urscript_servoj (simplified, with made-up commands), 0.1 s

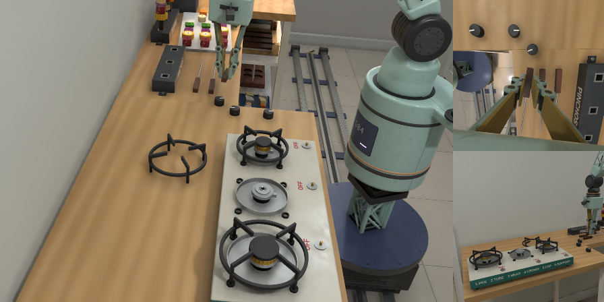R joints 18 24 127 2 28 -79, 579 -173 78, 1 1 -100, 86 -51 0, 15. Torso joints 28. Base. Camera 1056 1087 743, -30 -75 -59, -94 32 7
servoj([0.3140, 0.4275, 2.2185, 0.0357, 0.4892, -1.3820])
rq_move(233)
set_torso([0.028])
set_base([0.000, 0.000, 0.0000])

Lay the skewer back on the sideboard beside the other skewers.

servoj([0.3223, 0.4673, 2.2432, -0.0020, 0.4340, -1.4793])
rq_move(240)
set_base([0.000, 0.000, 0.0002])
